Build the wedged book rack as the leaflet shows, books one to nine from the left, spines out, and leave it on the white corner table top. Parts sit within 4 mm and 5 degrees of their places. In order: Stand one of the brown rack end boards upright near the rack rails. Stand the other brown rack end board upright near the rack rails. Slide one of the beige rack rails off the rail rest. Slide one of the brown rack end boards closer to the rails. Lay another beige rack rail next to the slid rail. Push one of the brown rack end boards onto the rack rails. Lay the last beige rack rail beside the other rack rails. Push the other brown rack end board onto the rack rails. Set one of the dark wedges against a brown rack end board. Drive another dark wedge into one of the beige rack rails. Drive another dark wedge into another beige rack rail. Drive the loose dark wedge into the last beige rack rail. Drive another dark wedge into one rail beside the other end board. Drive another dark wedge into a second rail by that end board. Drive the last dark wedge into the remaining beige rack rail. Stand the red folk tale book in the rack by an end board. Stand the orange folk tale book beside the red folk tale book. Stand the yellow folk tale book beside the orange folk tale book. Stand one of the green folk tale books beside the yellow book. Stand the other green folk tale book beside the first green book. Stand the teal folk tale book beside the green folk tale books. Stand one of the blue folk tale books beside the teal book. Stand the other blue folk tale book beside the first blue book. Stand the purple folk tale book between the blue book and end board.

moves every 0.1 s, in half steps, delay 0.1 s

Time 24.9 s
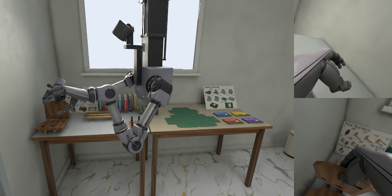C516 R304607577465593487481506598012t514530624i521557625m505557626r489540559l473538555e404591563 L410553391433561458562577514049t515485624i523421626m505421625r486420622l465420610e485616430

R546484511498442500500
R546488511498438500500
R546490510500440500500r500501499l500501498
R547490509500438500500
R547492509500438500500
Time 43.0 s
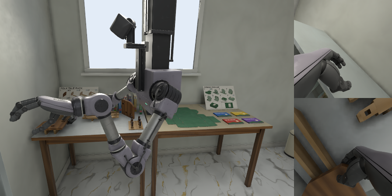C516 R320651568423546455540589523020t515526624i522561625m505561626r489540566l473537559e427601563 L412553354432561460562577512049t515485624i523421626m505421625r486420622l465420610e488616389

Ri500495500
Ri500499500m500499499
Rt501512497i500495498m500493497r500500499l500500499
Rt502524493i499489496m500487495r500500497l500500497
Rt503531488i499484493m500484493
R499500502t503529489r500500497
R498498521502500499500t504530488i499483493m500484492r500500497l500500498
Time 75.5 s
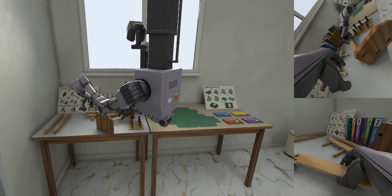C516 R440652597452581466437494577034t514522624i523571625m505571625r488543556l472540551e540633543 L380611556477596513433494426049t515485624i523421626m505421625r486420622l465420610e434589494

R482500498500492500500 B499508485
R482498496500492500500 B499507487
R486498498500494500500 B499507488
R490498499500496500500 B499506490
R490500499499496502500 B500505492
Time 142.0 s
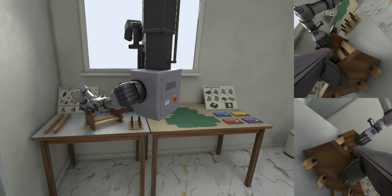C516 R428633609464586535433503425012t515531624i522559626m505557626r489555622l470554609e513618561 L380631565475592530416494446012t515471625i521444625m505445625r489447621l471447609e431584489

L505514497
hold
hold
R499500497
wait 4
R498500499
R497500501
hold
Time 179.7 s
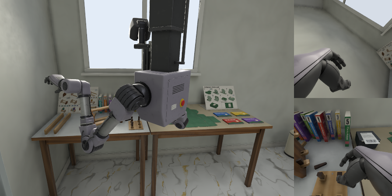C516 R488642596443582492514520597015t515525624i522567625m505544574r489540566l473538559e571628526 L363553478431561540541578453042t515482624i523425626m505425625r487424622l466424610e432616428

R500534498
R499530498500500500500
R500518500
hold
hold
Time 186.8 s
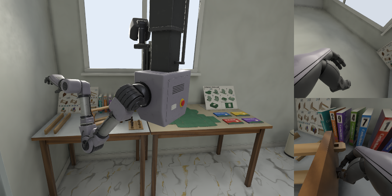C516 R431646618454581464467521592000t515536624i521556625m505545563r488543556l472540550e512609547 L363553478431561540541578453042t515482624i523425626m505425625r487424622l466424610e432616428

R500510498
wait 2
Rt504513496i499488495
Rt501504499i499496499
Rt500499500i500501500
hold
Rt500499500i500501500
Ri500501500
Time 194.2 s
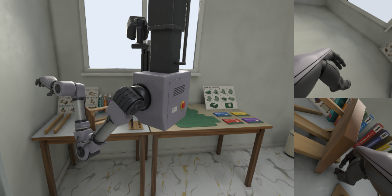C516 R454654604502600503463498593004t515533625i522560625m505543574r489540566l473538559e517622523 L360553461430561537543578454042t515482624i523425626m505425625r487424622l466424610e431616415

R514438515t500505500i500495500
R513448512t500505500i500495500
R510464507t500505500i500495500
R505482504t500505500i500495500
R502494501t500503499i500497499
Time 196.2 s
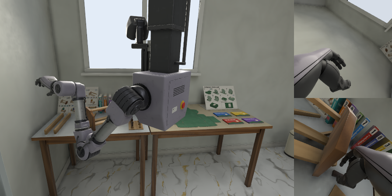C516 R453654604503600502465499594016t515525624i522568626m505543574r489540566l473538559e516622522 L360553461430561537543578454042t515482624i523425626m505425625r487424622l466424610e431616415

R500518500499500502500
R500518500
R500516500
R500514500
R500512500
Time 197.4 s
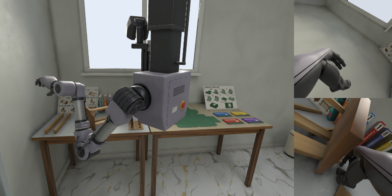C516 R453659604502600502465499594015t515525624i522566626m505543574r489540566l473538559e517622522 L360553462430561537543578454042t515482624i523425626m505425625r487424622l466424610e431616415

Rt500506500i499495500
Ri500495500
Rt501506500i500495500
Rt501507500i500494500
Rt501507500i500494500
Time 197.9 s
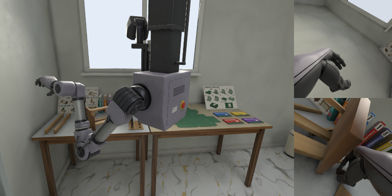C516 R453659604502600502465499594008t514528625i521558626m505543574r489540566l473538559e517622522 L360553462430561537543578454042t515482624i523425626m505425625r487424622l466424610e431616415

Rt501508499i500494500
Ri500496498
Rt501514496i499490496m500500498r500500498l500500499
Rt502520493i499484492m500500497r500500497l500500497
R502502501t503521493i499483492m500500497
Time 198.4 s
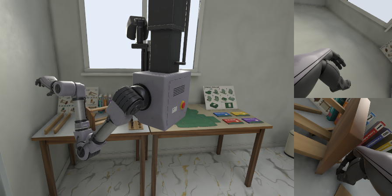C516 R453659604502600502465499594004t513531625i521556626m505544572r489541564l473538558e517622522 L360553461430561537543578454042t515482624i523425626m505425625r487424622l466424610e431616415

R502492501t504520493i499481492m500500497r500500497
R504476501t505519494m500500497r500500497l500500498
R505458504i498482492m500500497l500500498
R510446509m500500497r500500497l500500498
R513440514m500500497l500501498
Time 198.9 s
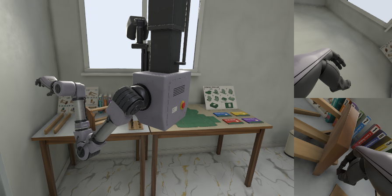C516 R454651605502600502465498594003t512532624i521556626m505544568r489541560l473538555e517622523 L360553461430561537543578454042t515482624i523425626m505425625r487424622l466424610e431616415

R515442513
R512454510t506519494m500500497r500501498l500501498
R508472507
R503488503
Rm500501498r500501498l500501499
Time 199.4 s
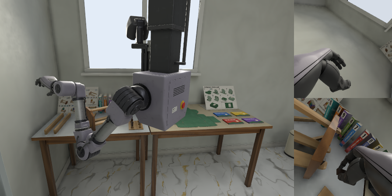C516 R457641607502600502465499594003t513532624i521556626m505544564r488542557l473539552e517620527 L360553462430561537543578454042t515482624i523425626m505425625r487424622l466424610e431616415

hold
hold
R504500499501510504500
R511500497503522509500
R518500495508534517500
R524500497508542521500
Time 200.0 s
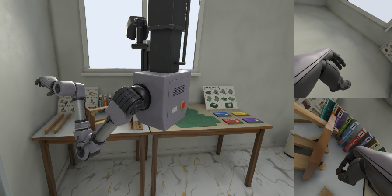C516 R459641607497600504476495597003t513532624i521556626m505545563r488542555l472540551e519622525 L360553462430561537543578454042t515482624i523425626m505425625r487424622l466424610e431616415

R526500497510548524500
R526500497512550524500
R524500495510550524500
R526500495509550526500
R524500495511550526500
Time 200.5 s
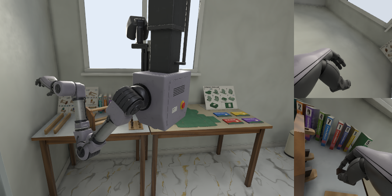C516 R465641606479596519524486596003t513532625i521556626m505545563r488542555l472540551e523626518 L360553461430561537543578454042t515482624i523425626m505425625r487424622l466424610e431616415

R524502495512550524500t507519494i499481492r500501500l500501499
R524502497510550524500
R524502497509550526500
R522502496509550526500
R523502494510550524500
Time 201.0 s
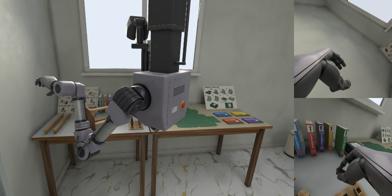C516 R472640606470586541568490572004t515532625i521557626m505545563r488543555l472541551e523628513 L360553462430561537543578454042t515482624i523425626m505425625r487424622l466424610e431616415

R522502496510550524500
R522502496511552526500
R521502498511552526500
R520502497510550524500
R520502497510550524500
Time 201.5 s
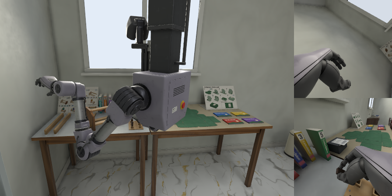C516 R478641606476575562595505531004t515532625i521557626m505545563r488543555l472541551e519626513 L361553461430561537543578454042t515482624i523425626m505425625r487424622l466424610e431616415

R521504498509550526500
R521506500509548526500
R518508501510544522500
R514518502508532515500t503519494i498480491
R508530500503518509500
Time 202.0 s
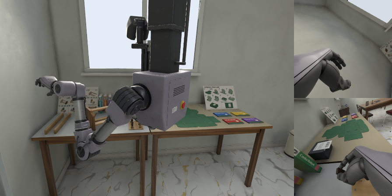C516 R484642606491564576596526490004t515532625i521557626m505545563r488543555l472541551e517624516 L360553462430561537543578454042t515482624i523425626m505425625r487424622l466424610e431616415

R504536499501508504500
R502532501
R500518500
hold
hold
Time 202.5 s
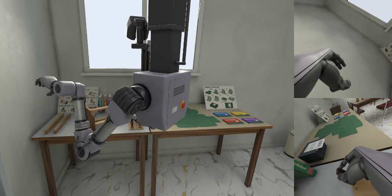C516 R485649606493563577595528485004t514532625i521556626m505545563r488543555l472541551e517625516 L360553462430561537543578454042t515482624i523425626m505425625r487424622l466424610e431616415

R500498494501496498500
R498498487501492496500
R498498485499494496500
R500496485497496495500
R500492487495496496500
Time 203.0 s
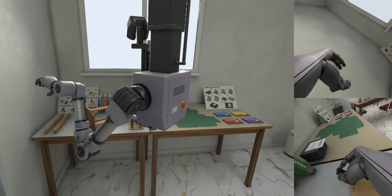C516 R484648604492564577596526489004t514532625i521556626m505545563r488543555l472541551e518626513 L361553461430561537543578454042t515482624i523425626m505425625r487424622l466424610e431616415

R502492486490498499500
R502492486488500499500
R502494486488500499500
R500494485486500498500t506519494
R502496486486500498500
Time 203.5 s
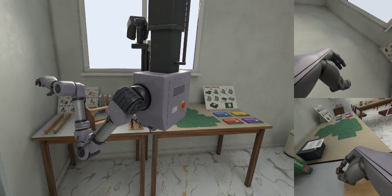C516 R485647600492571570597523488004t514532625i521556626m505545563r488543555l472541551e517625513 L360553462430561537543578454042t515482624i523425626m505425625r487424622l466424610e431616415

R501496488488500499500
R503496488490500497500
R502498492494500498500
hold
hold
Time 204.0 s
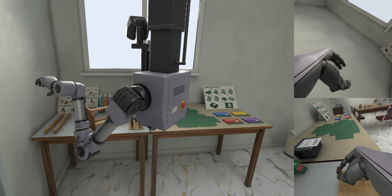C516 R485646597493577564597521487004t516532625i521556626m505545563r488543555l472541551e517625513 L360553462430561537543578454042t515482624i523425626m505425625r487424622l466424610e431616415

R500500500t503519494
hold
hold
R499494502
R499486502
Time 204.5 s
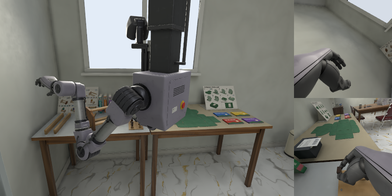C516 R485646597493577564597520486003t515532625i521556626m505545563r488543555l472541551e516625513 L360553462430561537543578454042t515482624i523425626m505425625r487424622l466424610e431616415

R499484502
R501486498
R502494492508498500500
R502502486516496501500
R504506480521496500500
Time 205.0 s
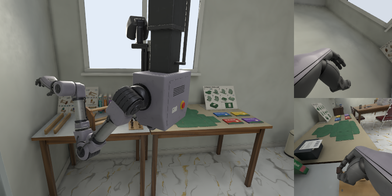C516 R485643596492574567597521488004t515532625i521556626m505545563r488543555l472541551e517626510 L360553462430561537543578454042t515482624i523425626m505425625r487424622l466424610e431616415

R502506480525496499500
R502506480525494499500
R504508480525494501500
R505506483523494500500
R503506484519496499500
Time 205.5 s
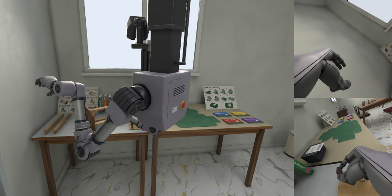C516 R486644591488558581597523498004t515532625i521556626m505545563r488543555l472541551e522630498 L360553461430561537543578454042t515482624i523425626m505425625r487424622l466424610e431616415

R500504492510498501500
R501502498504498501500
hold
hold
hold
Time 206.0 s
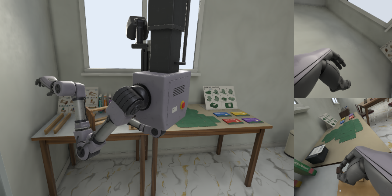C516 R486644590487552585597523501004t515532625i521556626m505545563r488543555l472541551e524631496 L361553462430561537543578454042t515482624i523425626m505425625r487424622l466424610e431616415

hold
R499500502505502504500
R499500502508506509500
R501502502509506511500
R499502502508504509500
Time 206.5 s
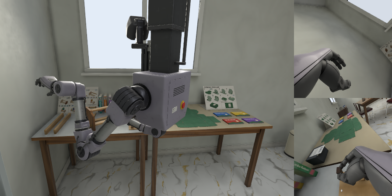C516 R486644590487547587596528500004t515532625i521556626m505545563r488543555l472541551e524631495 L360553462430561537543578454042t515482624i523425626m505425625r487424622l466424610e431616415

R499502502505502504500
hold
hold
R502502501495500503500
R502506501493502504500
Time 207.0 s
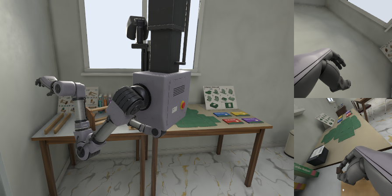C516 R486645591486546588595531499004t515532625i521556626m505545563r488543555l472541551e525631496 L360553461430561537543578454042t515482624i523425626m505425625r487424622l466424610e431616415

R499506502493502502500t503518495i498480491
R498506501496500501500
R500502500496500501500
R501502496494500500500
R501500496494500498500
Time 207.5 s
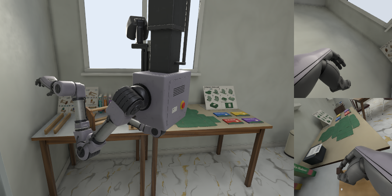C516 R486646590486550585595532497004t513531625i521555626m505545563r488543555l472541551e524631497 L361553462430561537543578454042t515482624i523425626m505425625r487424622l466424610e431616415

R501500498494500498500t505519494
R499500502490500499500
R500500506486500498500
R500498508482500497500
R497500510482500497500
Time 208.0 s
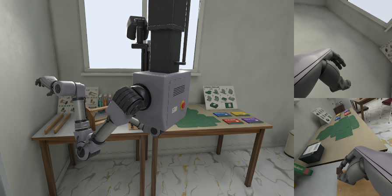C516 R486646591487559580595529493004t514531625i521555626m505545563r488543555l472541551e522630500 L360553462430561537543578454042t515482624i523425626m505425625r487424622l466424610e431616415

R498504508484500497500
R500506506488500499500
R501504504
R499500502498500499500
hold
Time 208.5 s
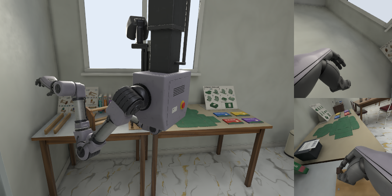C516 R486648592488566574596527491004t514531625i521555626m505545563r488543555l472541551e521629504 L360553462430561537543578454042t515482624i523425626m505425625r487424622l466424610e431616415

hold
R501504502497500503500
R501508502493498508500
R501508502493496508500
R501508502493498508500
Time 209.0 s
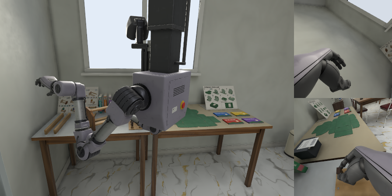C516 R486649593484568571595531491004t514532625i521555626m505545563r488543555l472541551e522629505 L361553462430561537543578454042t515482624i523425626m505425625r487424622l466424610e431616415

hold
R500500500
hold
hold
hold
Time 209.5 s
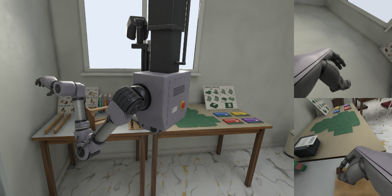C516 R486649593482569570594533491004t514532625i521555626m505545563r488543555l472541551e523629505 L360553461430561537543578454042t515482624i523425626m505425625r487424622l466424610e431616415

hold
hold
Rt502510498i499490496
Rt500499500i500499500
Ri500501500
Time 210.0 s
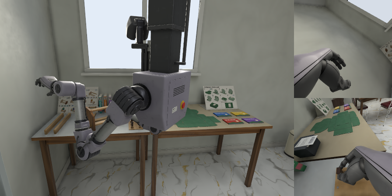C516 R486649593482569570594533491005t514531625i521556626m505545563r488543555l472541551e523629505 L360553462430561537543578454042t515482624i523425626m505425625r487424622l466424610e431616415

hold
Rt501500500i500501500
Rt500499500i500501500
Rt500495499i500505499m500500501
Rt501493499i501510499m500499505r500498505l500498504
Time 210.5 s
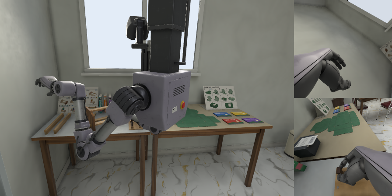C516 R486649593482569570594533491008t514528625i521558626m505545563r488543555l472541551e523629505 L360553462430561537543578454042t515482624i523425626m505425625r487424622l466424610e431616415

Rm500498507r500499505l501497505
Rt501498500m500498508r500499505l500499505
Rt500501500m500500506r500499505l500499505
Rt500502500m500501504r500499505
R501488498m500501503r500499504l500499503
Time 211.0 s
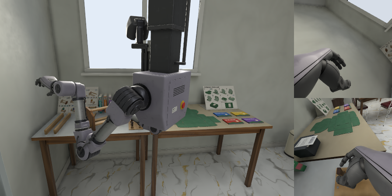C516 R486649593482569570594533491016t515524624i522568625m505543572r489541564l473538558e523629505 L360553462430561537543578454042t515482624i523425626m505425625r487424622l466424610e431616415

R502468494
R502458494499488498500r500499501
R502464501498472493500
R507478506497458491500
R508490509497448489500
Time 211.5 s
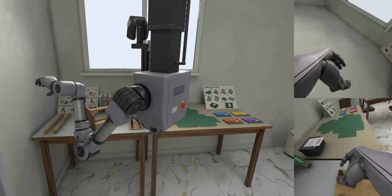C516 R486641592472571564595529509016t515525624i522568625m505543574r489540566l473538559e525630504 L360553462430561537543578454042t515482624i523425626m505425625r487424622l466424610e431616415

R505496510497444489500
R505498510495442488500
R504498507495442488500
R504498507495442488500
R504500507495442488500
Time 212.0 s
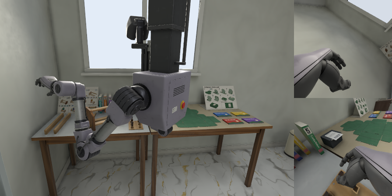C516 R487641593452578540580520557016t515525624i522568625m505543574r489540566l473538559e541633506 L360553461430561537543578454042t515482624i523425626m505425625r487424622l466424610e431616415

R504500507495444488500
R502500507495442488500
R502500509497442489500
R503500509497444489500
R505500512495446488500
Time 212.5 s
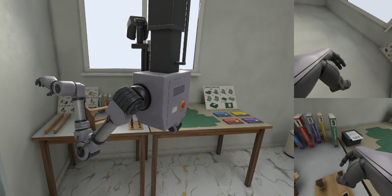C516 R487641594448585509541515590016t515525624i522568625m505543574r489540566l473538559e559629518 L361553462430561537543578454042t515482624i523425626m505425625r487424622l466424610e431616415

R503500511495454490500
R502500509496466493500
R501502504497480495500
R501502502
R502500501500498500500
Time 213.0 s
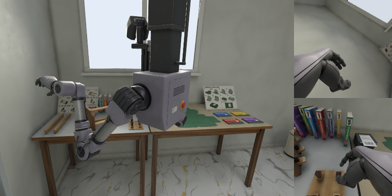C516 R488642596454588493516516597016t515525624i522568625m505543574r489540566l473538559e569623528 L360553462430561537543578454042t515482624i523425626m505425625r487424622l466424610e431616415

hold
hold
hold
R498514499504506501500
R496528499506510502500
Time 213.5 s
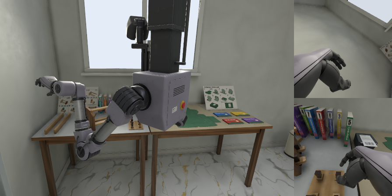C516 R488642596453588495518515597016t515525624i522568625m505543574r489540566l473538559e568624527 L361553462430561537543578454042t515482624i523425626m505425625r487424622l466424610e431616415

R495534496
R498528499502502501500
R501516502
R500506500
hold
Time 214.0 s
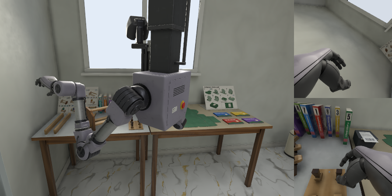C516 R487649596453588498520514597016t515525624i522568625m505543574r489540566l473538559e566627522 L361553462430561537543578454042t515482624i523425626m505425625r487424622l466424610e431616415

hold
Rt500501500
R502500501t500505500i500497500
hold
R500500500t500504500i500497500
